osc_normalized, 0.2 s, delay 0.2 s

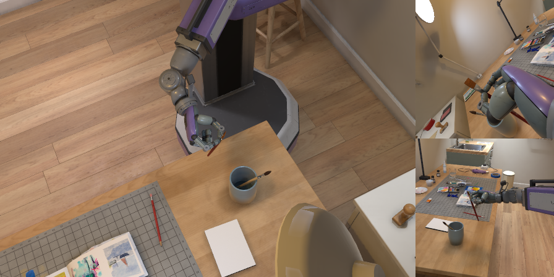R 526 -334 247, 73 65 -22, 66 -75 -5, 0, tips 18 39 104, 20 56 103, 7 32 69, -8 29 65, -17 31 57. Camera 1094 -605 1337, -47 19 -86, 44 90 -4

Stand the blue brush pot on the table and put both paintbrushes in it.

[0.167, 0.042, -0.009, 0.153, -0.132, -0.055, 1.00, 0.000, 0.000, 0.000, 0.000, 0.000, 0.000, 0.000, 0.000, 0.000, 0.000, 0.000, 0.000, 0.000, 0.000, 0.000]
